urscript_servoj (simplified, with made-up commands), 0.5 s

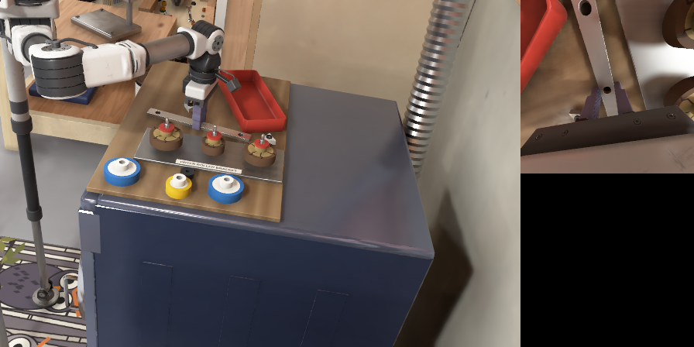R joints 65 103 -86 120 -77 87 66, 656 -24 28, 1 0 -100, -19 -98 0, 26. Torso joints 677. Base. Camera 784 -1221 773, 3 81 -59, 99 7 15
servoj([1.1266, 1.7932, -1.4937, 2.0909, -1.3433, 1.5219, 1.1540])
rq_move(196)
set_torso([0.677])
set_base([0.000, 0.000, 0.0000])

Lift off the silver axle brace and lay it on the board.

servoj([1.1256, 1.7901, -1.5001, 2.0925, -1.3499, 1.5177, 1.1555])
rq_move(168)
